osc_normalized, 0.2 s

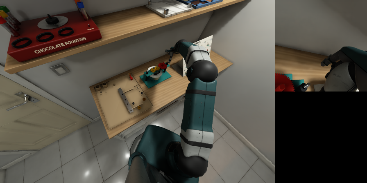R 769 264 209, 4 3 -100, 95 30 5, 62, tips 15 -4 125, 19 101 126, 6 44 88. Base. Head 27 59. Camera 0 204 780, 46 24 -86, 46 -89 0

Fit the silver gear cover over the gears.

[0.000, 0.000, 0.000, 0.000, 0.000, 0.000, -0.48, 0.000, 0.000, 0.000, 0.000, 0.000, 0.000, 0.002, -0.011, -0.006, 0.000, 0.000, 0.000, 0.000, 0.000]
